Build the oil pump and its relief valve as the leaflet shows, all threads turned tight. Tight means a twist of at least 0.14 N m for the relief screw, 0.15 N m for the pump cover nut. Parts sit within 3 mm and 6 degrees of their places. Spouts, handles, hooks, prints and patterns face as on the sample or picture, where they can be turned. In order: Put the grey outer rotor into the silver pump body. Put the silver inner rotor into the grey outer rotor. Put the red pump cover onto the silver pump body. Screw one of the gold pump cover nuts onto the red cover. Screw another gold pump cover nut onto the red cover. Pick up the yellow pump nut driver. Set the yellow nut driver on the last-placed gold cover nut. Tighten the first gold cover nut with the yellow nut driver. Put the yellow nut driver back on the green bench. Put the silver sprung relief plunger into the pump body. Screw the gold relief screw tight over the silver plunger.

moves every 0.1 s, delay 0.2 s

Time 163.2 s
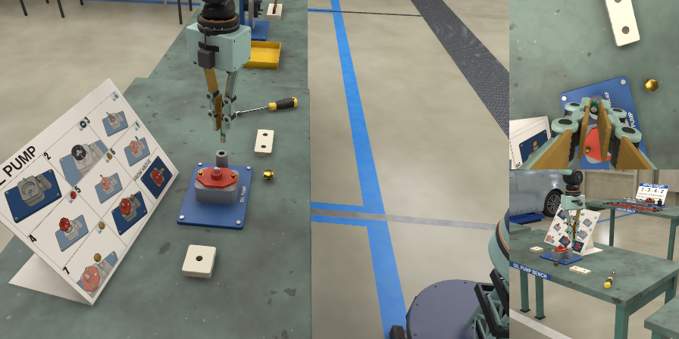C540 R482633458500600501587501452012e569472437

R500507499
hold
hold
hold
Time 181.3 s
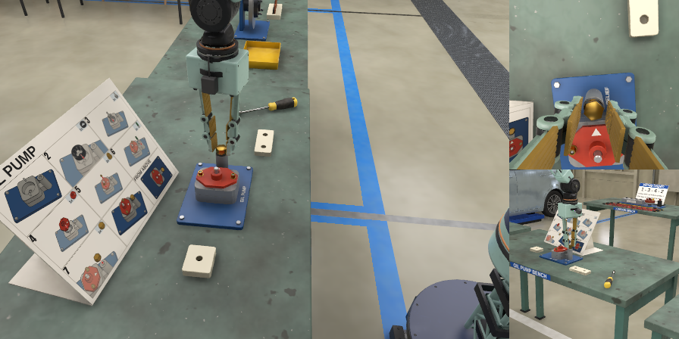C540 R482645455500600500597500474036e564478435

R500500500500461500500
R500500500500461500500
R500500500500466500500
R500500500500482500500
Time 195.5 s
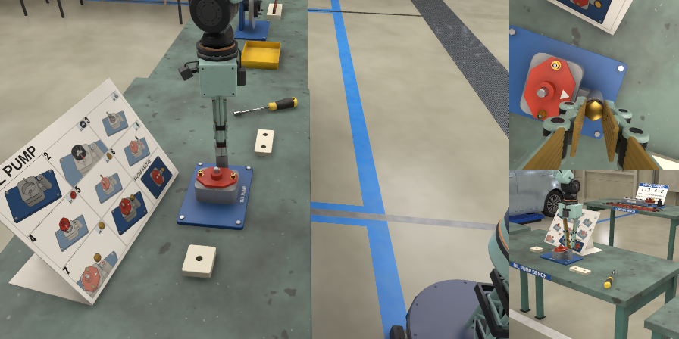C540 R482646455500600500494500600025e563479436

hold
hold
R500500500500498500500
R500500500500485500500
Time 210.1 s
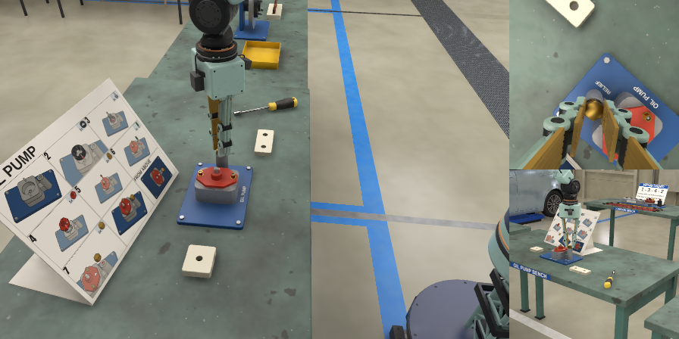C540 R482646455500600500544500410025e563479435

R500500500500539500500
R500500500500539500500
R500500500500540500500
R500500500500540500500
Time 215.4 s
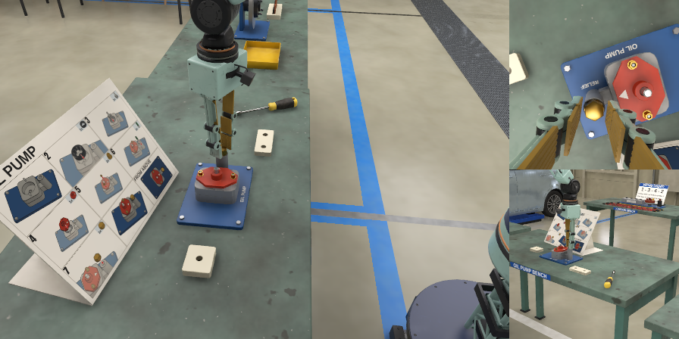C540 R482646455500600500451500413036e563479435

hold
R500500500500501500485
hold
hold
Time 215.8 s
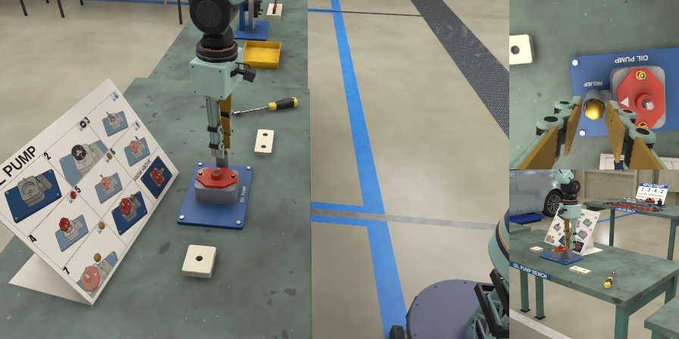C540 R482646455500600500466500406036e563479435

hold
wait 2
R500500500500500500495
R500500500500505500500
R500500500500513500500
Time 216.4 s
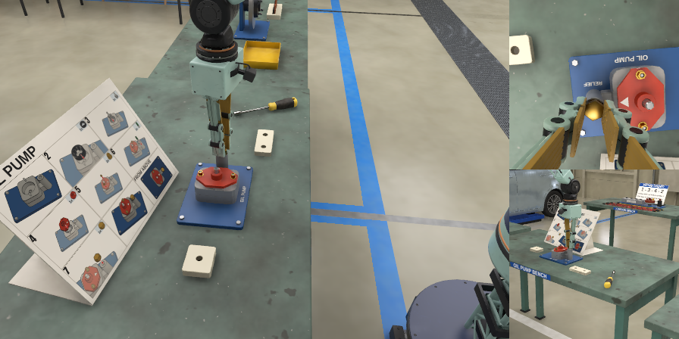C540 R482646455500600500466500406025e563479435

R500500500500517500500
R500501500500518500500
R500501500500518500500
R500501500500517500500
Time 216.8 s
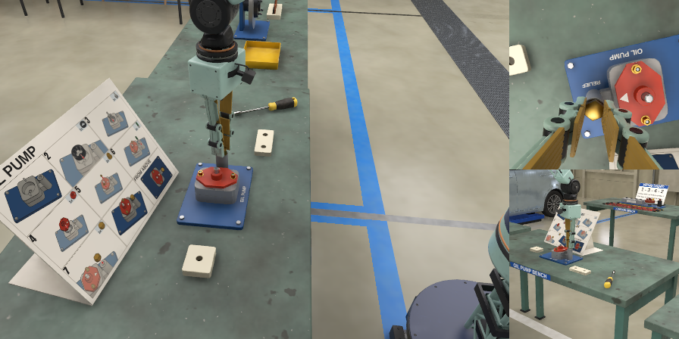C540 R482646455500600500451500413025e563479435

R500500500500517500500
R500500500500518500500
R500500500500518500500
R500501500500518500500
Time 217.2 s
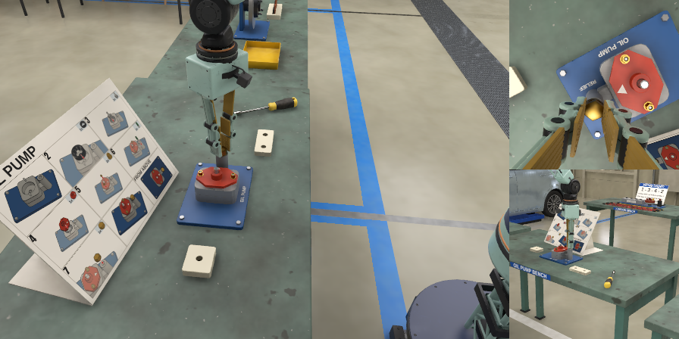C540 R482646455500600500432500427025e563479435

R500501500500518500500
R500501500500518500500
R500500500500518500500
R500500500500518500500
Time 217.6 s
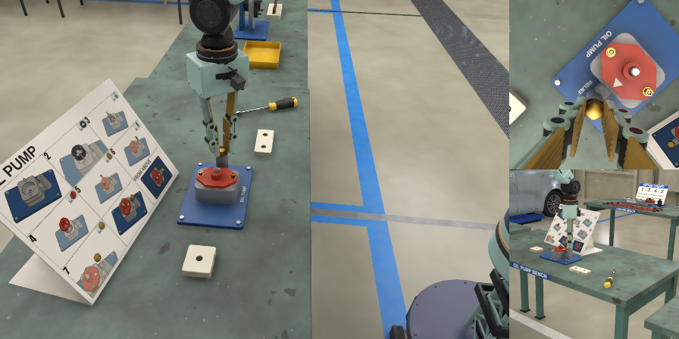C540 R482646455500600500414500448025e563479435

R500500500500513500500
R500500500500506500500
hold
hold
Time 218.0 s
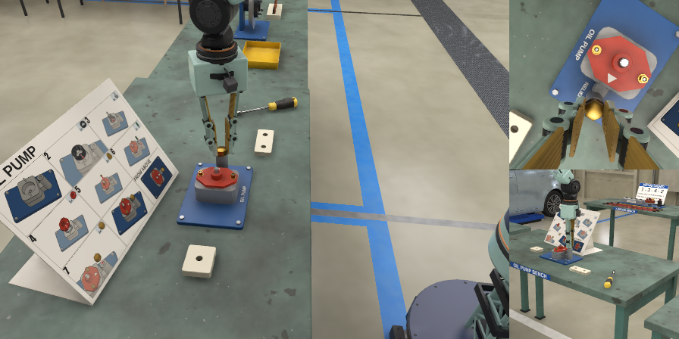C540 R482646455500600500404500473026e563479435

R500500500500501500524
hold
hold
hold
hold
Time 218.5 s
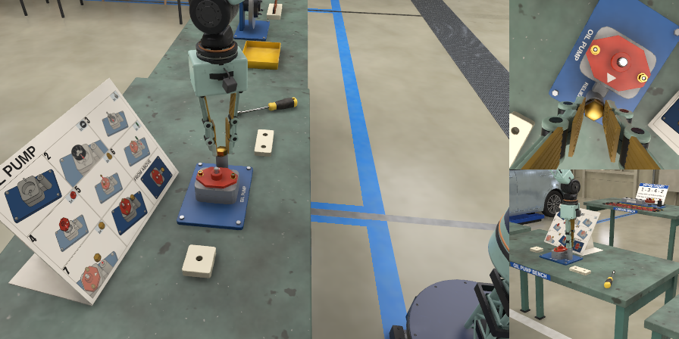C540 R482646455500600500403500474033e563479435

hold
R500499500
R500493500
R501484500
R502472500
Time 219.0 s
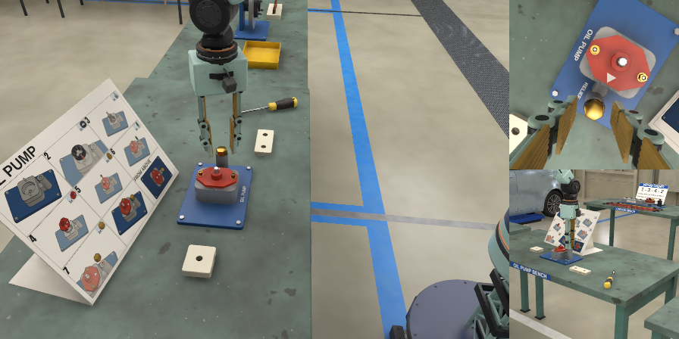C540 R482646455500600500403500474050e563479435

R504463500
R507457499
R512459499
R517469498
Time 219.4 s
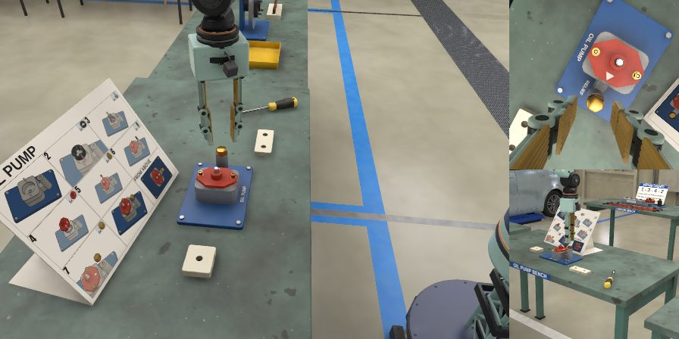C540 R482635455500600500403500474050e569472434

R519480498
R515489499
R509494500
hold
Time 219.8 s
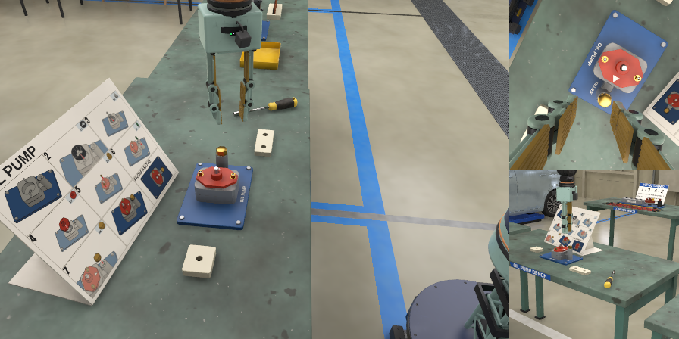C540 R489621454499600500403499474050e579461432

hold
R500500500
hold
hold
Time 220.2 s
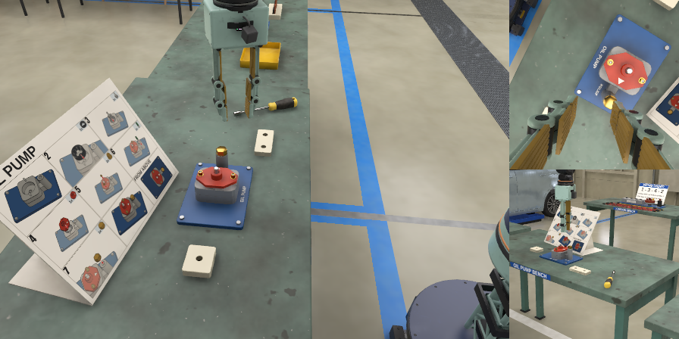C540 R492619454500600500403500474050e580460432

hold
hold
hold
hold
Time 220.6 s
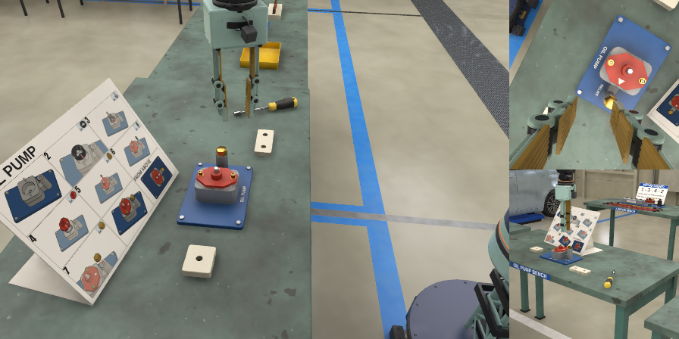C540 R492619454500600500403500474050e580460432

hold
hold
hold
hold
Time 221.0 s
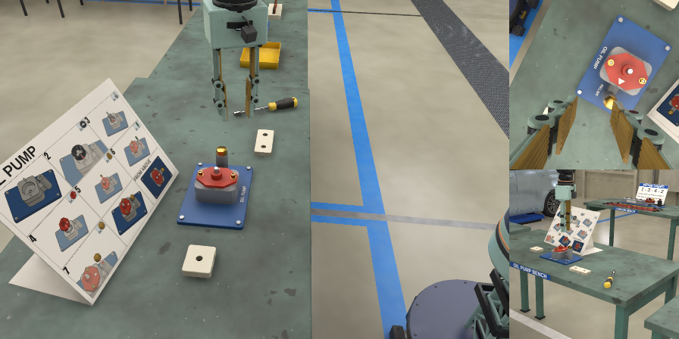C540 R492619454500600500403500474050e580460432

hold
hold
hold
hold
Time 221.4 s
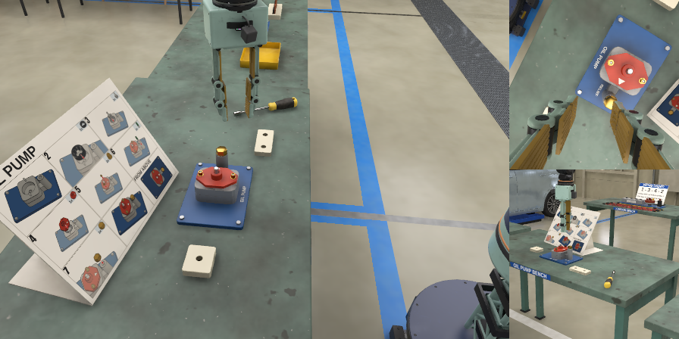C540 R492619454500600500403500474050e580460432

done
